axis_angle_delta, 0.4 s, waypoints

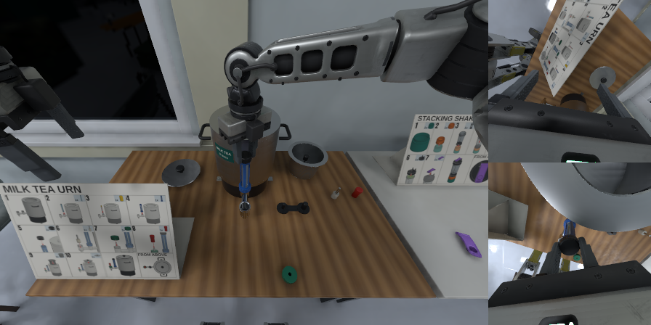R 436 0 294, 0 0 -100, 58 -82 0, 34. L 344 332 390, 0 0 -100, 94 35 0, 110. Base. Head 0 45. Camera 121 1 583, 71 1 -71, 1 -100 0

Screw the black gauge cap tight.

right position: 0.0 -0.1 0.0; rotation: -0.01 0.00 -1.00 52.7; gripper: 2.1
left position: 0.0 0.0 0.0
base: 0.0 0.0 0.0
head: -0.1 -0.1
